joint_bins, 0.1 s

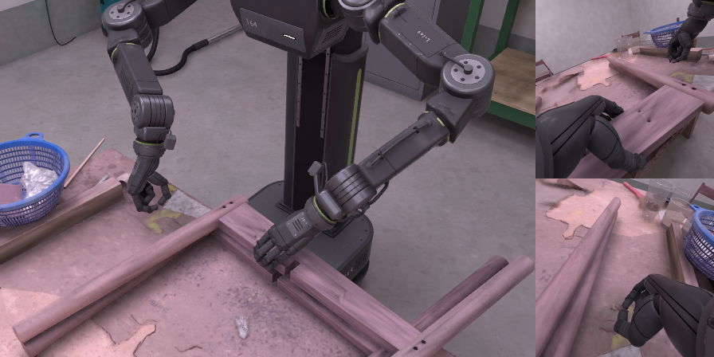R joints 75 8 -93 71 -120 64 -81, 572 76 51, -20 42 -89, 88 -31 -35, 0, tips 15 31 89, 16 46 91, 5 38 53, -9 36 47, -18 35 43. L joints 55 74 -77 93 112 -33 -10, 500 328 52, -11 -40 -91, -96 27 0, 65, tips 13 -2 104, 18 -81 106, 3 -79 105, -11 -76 102, -23 -78 91. Torso joints 636. Camera 1104 818 836, -60 -50 -62, -65 76 0

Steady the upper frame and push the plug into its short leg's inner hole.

125 129 134 130 138 130 143 0 128 128 128 128 128 128 128 128 128 128 128 128 128 128 128 128 128 128 128 128 128 128 160 128 128 128 128 128 128 128 128 128 128 128 128 128 128 128 128
